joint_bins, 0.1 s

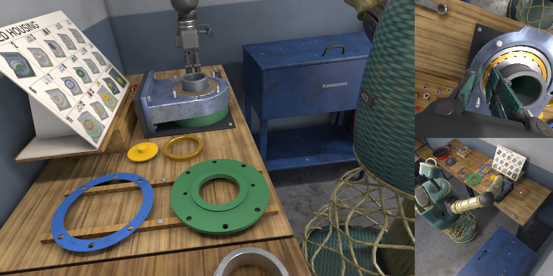R joints 147 41 26 116 -59 -60 32, 651 -288 975, 0 -1 -100, -19 98 -1, 20. Torso joints 565. Base. Camera 481 559 1266, 14 -82 -55, -99 -11 -9

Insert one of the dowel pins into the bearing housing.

130 128 129 125 131 124 125 45 128 128 128 128
